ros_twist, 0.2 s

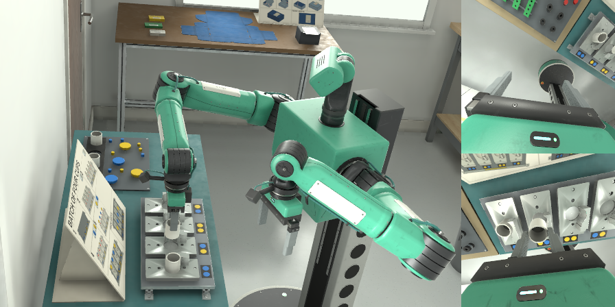R 571 21 132, -1 0 -100, -33 -94 0, 40. L 474 381 336, 0 0 -100, 0 -100 0, 110. Camera 1173 1302 1228, -44 -74 -51, -89 45 12

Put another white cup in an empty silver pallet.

right_twist: {linear: {x: -0.004, y: -0.002, z: -0.098}, angular: {x: 0.00, y: 0.00, z: 0.00}}
right_gripper: {position: 0.031}
left_twist: {linear: {x: 0.000, y: -0.002, z: 0.001}, angular: {x: 0.00, y: 0.00, z: 0.00}}
left_gripper: {position: 0.110}
